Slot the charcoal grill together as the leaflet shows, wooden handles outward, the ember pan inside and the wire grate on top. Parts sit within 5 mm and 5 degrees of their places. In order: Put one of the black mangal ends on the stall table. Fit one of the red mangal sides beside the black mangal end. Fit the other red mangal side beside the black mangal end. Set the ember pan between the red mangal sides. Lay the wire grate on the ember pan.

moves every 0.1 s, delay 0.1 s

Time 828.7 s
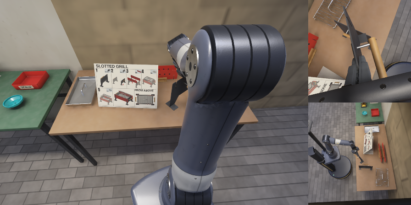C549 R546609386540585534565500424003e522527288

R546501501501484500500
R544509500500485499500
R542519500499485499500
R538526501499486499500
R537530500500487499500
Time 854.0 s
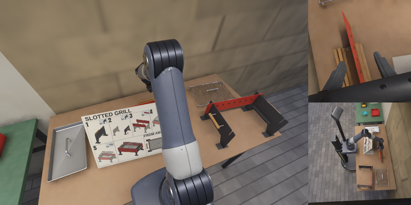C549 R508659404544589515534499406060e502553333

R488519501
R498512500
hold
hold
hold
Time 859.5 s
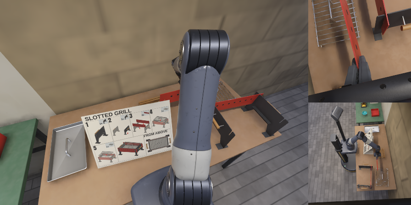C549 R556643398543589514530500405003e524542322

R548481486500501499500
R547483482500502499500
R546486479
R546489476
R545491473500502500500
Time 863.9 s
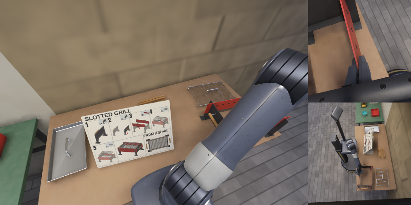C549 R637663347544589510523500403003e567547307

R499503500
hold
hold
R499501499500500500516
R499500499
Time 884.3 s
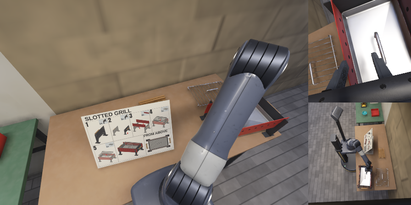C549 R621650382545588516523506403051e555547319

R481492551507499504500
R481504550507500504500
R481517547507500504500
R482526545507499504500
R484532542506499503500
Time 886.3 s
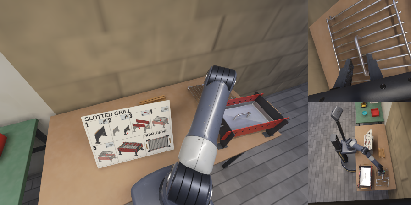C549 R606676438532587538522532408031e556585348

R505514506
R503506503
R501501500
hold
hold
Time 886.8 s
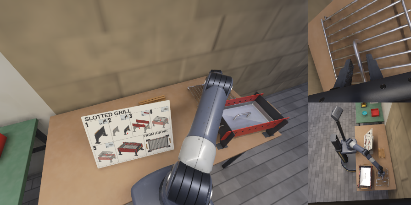C549 R609683440532587538522532408031e558593350

R499499499501500500470
hold
hold
hold
hold
hold
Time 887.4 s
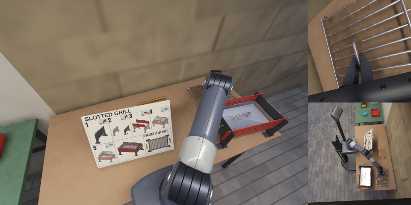C549 R609683440532587538522533408008e558593350

R500493499
R500484499
R500474500
R500468499
R499469498
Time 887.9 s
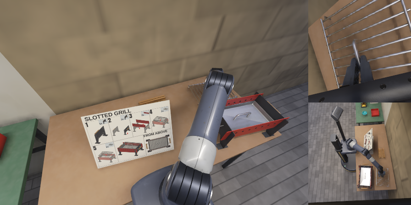C549 R609678440532587538522533408008e558590349

R499474499
R499483499
R500491499
R500496499
hold
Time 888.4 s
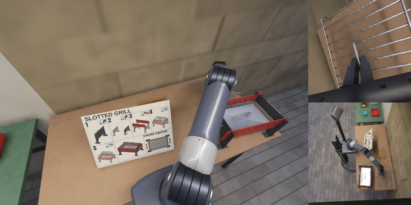C549 R609668440532587538522533408008e557584347

hold
hold
hold
R499496498
hold
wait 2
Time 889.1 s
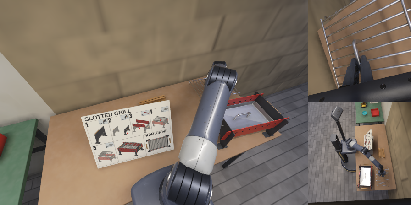C549 R609668440532587538522533408008e557584347

R500485498
R500472498
R500461496
R501456493
R504453485
R507454476
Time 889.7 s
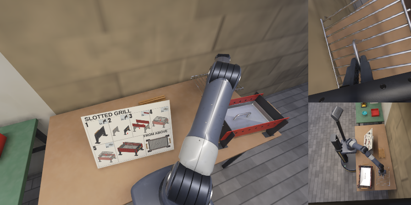C549 R609654439532587538522533408008e556576344

R510461467
R512470460
R514481454500501500500
R515488450
R515494449
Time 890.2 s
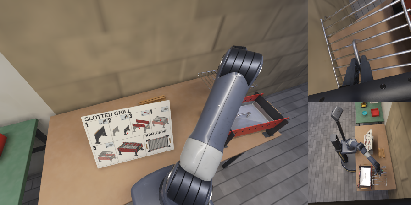C549 R615636421532586539522533408008e556557329

R515496451
R515497449
R515498449
R515498449
R514498451
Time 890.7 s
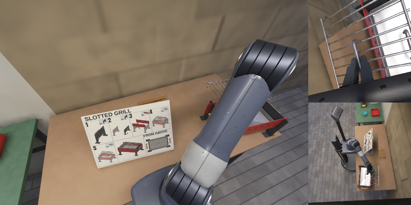C549 R623635394532586539522533408008e557545314

R512500456
R511503462
R508507473
R504510484
R501507493
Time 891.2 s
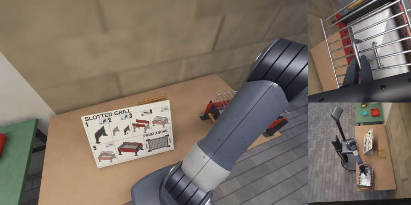C549 R630637373532586539522533408008e558540303

hold
hold
hold
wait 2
R498498500
hold
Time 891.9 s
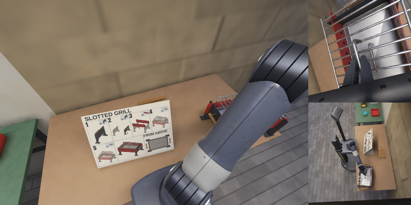C549 R631640370532587538522533408008e559541303

hold
hold
R499503500500501500500
R499507501
R498509501
R499508499500500499500
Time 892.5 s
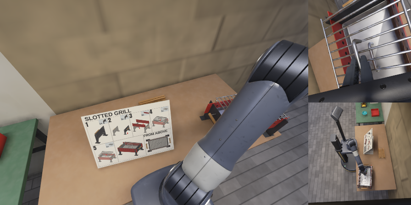C549 R630642371532587538521533408008e560541304

R499508499
R499507499
R499507499
R499506499
R499502499
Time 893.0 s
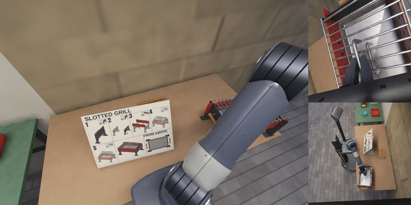C549 R630648371533587538521532408008e562543306

hold
hold
R499503499499500500516
R499502499
R499500500500500500500
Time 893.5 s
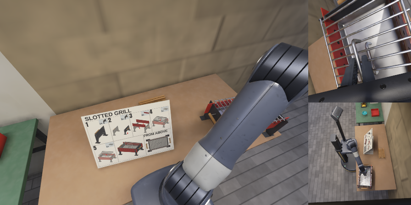C549 R630649371533587537521532407017e562544307

hold
hold
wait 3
R496490496500500500540
R493480491500500500540
R490471487500500500540
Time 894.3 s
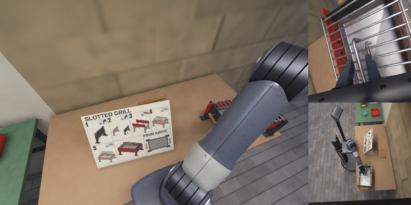C549 R629645370533587538521532408031e561543306

R488466486500500500540
R487460486500500500536
R487458486
R490461488
R492466490
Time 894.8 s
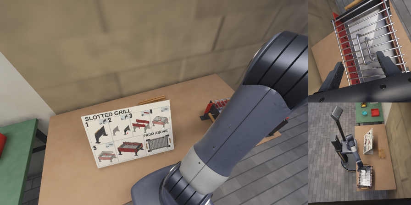C549 R623625363533587538521532408076e549533295

R494473493
R495480495
R497490498
hold
hold
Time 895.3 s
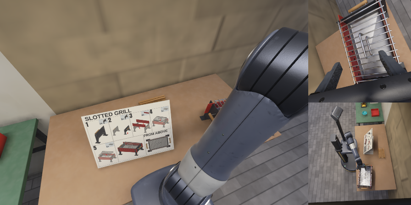C549 R621615360533587538521532408080e542530288

hold
hold
hold
hold
hold
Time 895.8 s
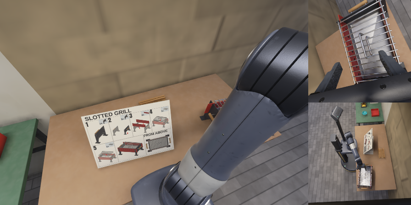C549 R621615360533587537521532408080e542530289

hold
R500500500
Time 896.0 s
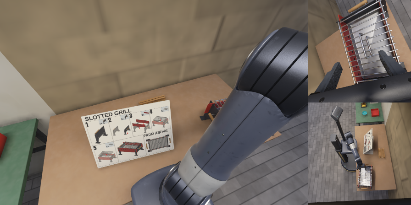C549 R621615360533587537521532408080e542530289

done
